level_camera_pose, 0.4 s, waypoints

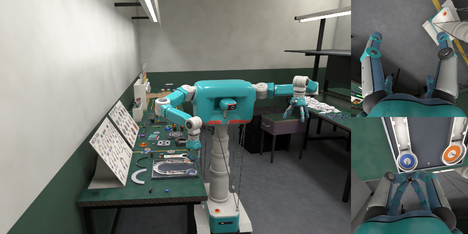R 86 623 1200, -1 100 1, 79 0 62, 10, tips 0 -11 122, 12 0 122, 0 13 122, -11 0 122. L 726 444 1386, 0 100 0, -100 0 -6, 126, tips 0 73 123, 73 0 123, 0 -73 123, -73 0 123. Base. Camera 1516, -1 30 96, 100 2 0
R521656550499600501579500562010t500500500i500500500m500500500r500500500 L681611597500600500400500494126t500500500i500500500m500500500r500500500 B500500500

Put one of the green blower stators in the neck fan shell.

R518665549500600500579501561000t500518489i472501478m500472479r528501478
